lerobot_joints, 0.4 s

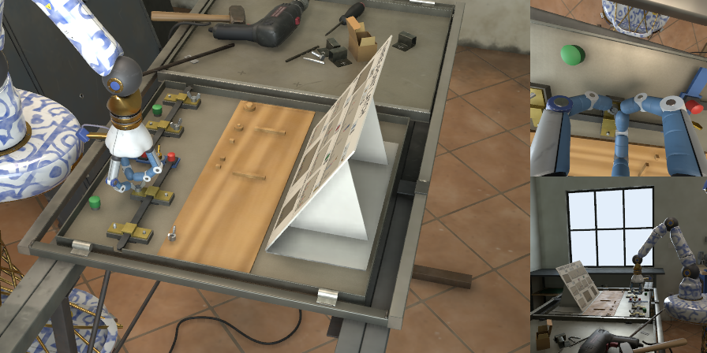R joints 34 18 26 127 -13 37 -70, 405 -65 928, 0 0 -100, 32 95 0, 10, tips 0 -19 133, 11 5 129, -4 8 126. Torso joints 543. Base. Camera 1013 -1363 2024, -20 77 -61, 97 26 1
{"j1.pos": 34.0, "j2.pos": 17.8, "j3.pos": 25.9, "j4.pos": 127.1, "j5.pos": -12.6, "j6.pos": 37.3, "j7.pos": -70.1, "grip.pos": 7, "thumb_x.pos": 0.0, "thumb_y.pos": -18.7, "thumb_z.pos": 133.2, "index_x.pos": 11.1, "index_y.pos": 5.4, "index_z.pos": 129.5, "middle_x.pos": -3.7, "middle_y.pos": 7.9, "middle_z.pos": 126.2, "t1.pos": 542.9, "forward.pos": 0.0, "left.pos": 0.0, "turn_left.pos": 0.0}

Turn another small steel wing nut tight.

{"j1.pos": 26.8, "j2.pos": 18.5, "j3.pos": 18.7, "j4.pos": 125.1, "j5.pos": -9.7, "j6.pos": 37.5, "j7.pos": -32.2, "grip.pos": 12, "thumb_x.pos": 0.0, "thumb_y.pos": -16.7, "thumb_z.pos": 131.2, "index_x.pos": 14.7, "index_y.pos": 8.6, "index_z.pos": 131.1, "middle_x.pos": -13.7, "middle_y.pos": 7.9, "middle_z.pos": 131.2, "t1.pos": 542.6, "forward.pos": 0.0, "left.pos": -0.1, "turn_left.pos": 0.0}
